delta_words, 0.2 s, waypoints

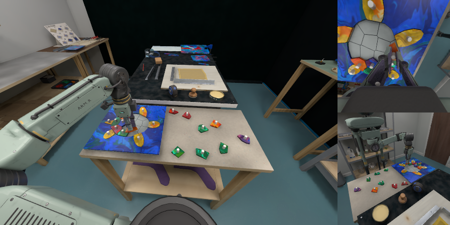R -179 424 380, 0 100 0, 9 0 -100, 10. Base. Camera 495, 0 67 74, 100 0 0

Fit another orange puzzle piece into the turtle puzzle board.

R down 4 tipaway 0 close 3 B500500500
